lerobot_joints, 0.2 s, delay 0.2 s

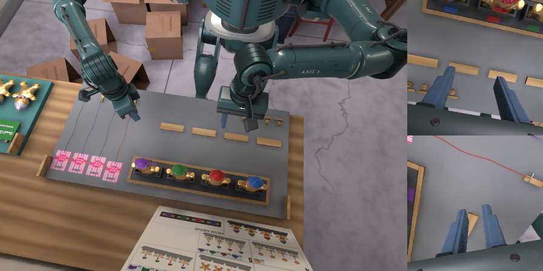R joints 99 61 -98 102 98 -84 -85, 466 -287 122, 4 10 -99, -82 -57 -9, 20. L joints 103 17 -89 90 93 -93 -109, 485 26 200, 17 1 -99, -1 -100 -2, 54. Torso joints 330. Base. Camera 733 -22 746, -35 -6 -94, -17 98 1
{"right_j1.pos": 99.3, "right_j2.pos": 60.5, "right_j3.pos": -97.8, "right_j4.pos": 101.6, "right_j5.pos": 97.6, "right_j6.pos": -83.8, "right_j7.pos": -84.6, "right_grip.pos": 19, "left_j1.pos": 103.0, "left_j2.pos": 17.5, "left_j3.pos": -88.7, "left_j4.pos": 89.8, "left_j5.pos": 92.9, "left_j6.pos": -93.0, "left_j7.pos": -108.6, "left_grip.pos": 50, "t1.pos": 330.5, "forward.pos": 0.0, "left.pos": 0.0, "turn_left.pos": 0.0}

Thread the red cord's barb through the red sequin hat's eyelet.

{"right_j1.pos": 97.1, "right_j2.pos": 69.8, "right_j3.pos": -98.0, "right_j4.pos": 109.2, "right_j5.pos": 98.3, "right_j6.pos": -81.9, "right_j7.pos": -69.7, "right_grip.pos": 19, "left_j1.pos": 103.0, "left_j2.pos": 17.5, "left_j3.pos": -88.7, "left_j4.pos": 89.8, "left_j5.pos": 92.9, "left_j6.pos": -93.0, "left_j7.pos": -108.6, "left_grip.pos": 50, "t1.pos": 330.4, "forward.pos": 0.0, "left.pos": 0.0, "turn_left.pos": 0.0}
